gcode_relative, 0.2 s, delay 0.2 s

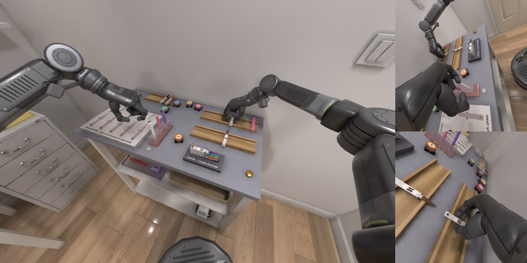R 623 -264 25, 1 3 -100, 48 88 3, 16, tips 14 32 124, 23 63 125, 7 62 125, -9 40 66, -21 39 60. L 524 154 139, 0 -5 -100, 6 100 -5, 13, tips 17 -27 106, 18 -67 107, 7 -43 74, -9 -40 66, -21 -39 59. Base. Head -8 38. Camera 142 -13 449, 70 -11 -71, -14 -99 2

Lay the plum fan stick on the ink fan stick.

T1 G91 G1 X0.0 Y0.0 Z0.0 A0.0 B0.0 C0.0 S9.2
T1 M100 (thumb) -0.2 -1.2 0.1
T1 M100 (index) 0.0 -2.4 0.1
T1 M100 (middle) 0.0 1.1 0.3
T2 G91 G1 X0.0 Y0.0 Z0.0 A0.0 B0.0 C0.0 S12.8
